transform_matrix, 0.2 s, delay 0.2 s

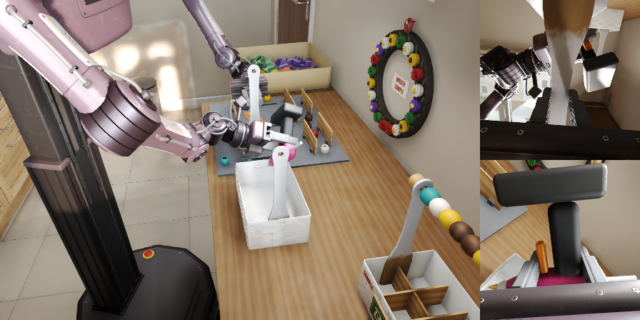R 502 99 159, 87 33 -37, 49 -47 73, 52. L 392 214 225, 34 -94 0, 94 34 0, 24. Base. Camera 569 -671 656, -20 79 -57, 98 22 -5
right matrix: -0.070 0.491 0.869 0.502 0.816 -0.473 0.333 0.099 0.574 0.732 -0.368 0.159; gripper: 0.052
left matrix: -0.001 0.941 0.339 0.392 0.000 0.339 -0.941 0.214 -1.000 -0.001 0.000 0.225; gripper: 0.024
base: 0.000 0.000 0.000

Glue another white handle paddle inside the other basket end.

right matrix: -0.071 0.486 0.871 0.502 0.812 -0.480 0.334 0.086 0.580 0.731 -0.360 0.191; gripper: 0.048
left gripper: 0.000
